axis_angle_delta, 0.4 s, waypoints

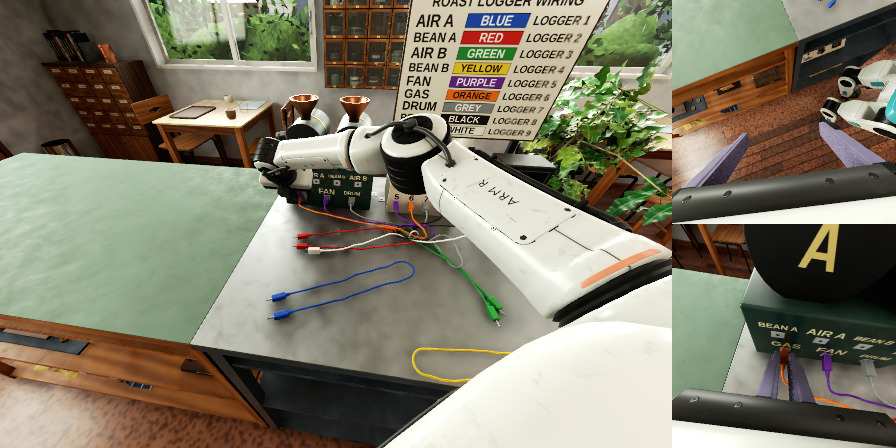R 742 -245 891, 49 -37 -79, -61 -80 0, 14. L 328 392 1021, 16 -20 -97, -77 -64 0, 128. Base. Head -29 40. Camera 145 -42 1302, 67 -37 -64, -49 -87 0

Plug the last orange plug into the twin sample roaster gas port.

right position: -0.2 0.2 0.1; rotation: 0.11 0.85 0.51 0.2; gripper: 2.9
left position: -0.1 0.0 0.0; rotation: -0.88 -0.02 -0.47 0.5
base: 0.0 0.0 0.0
